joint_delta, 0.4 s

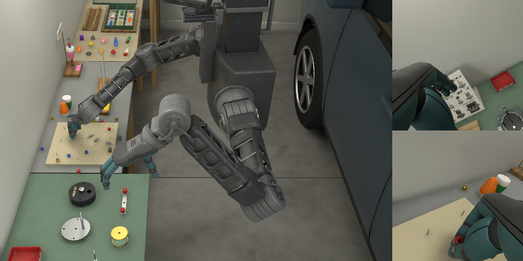R joints 54 33 -77 79 22 -83 125, 628 -244 32, 22 10 -97, 40 -92 0, 0, tips 15 42 125, 16 55 125, 7 44 69, -10 41 62. L joints -10 85 60 104 90 -104 10, 382 529 552, 0 0 -100, -100 0 0, 96, tips 15 12 123, 21 -106 124, 4 -106 125, -13 -107 122. Torso joints 456. Base. Camera 375 1339 1389, -14 -75 -65, -99 15 4

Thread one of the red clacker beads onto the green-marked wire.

R495493499488494509503500t501505498i501496499m500500500r500500500 B500500500
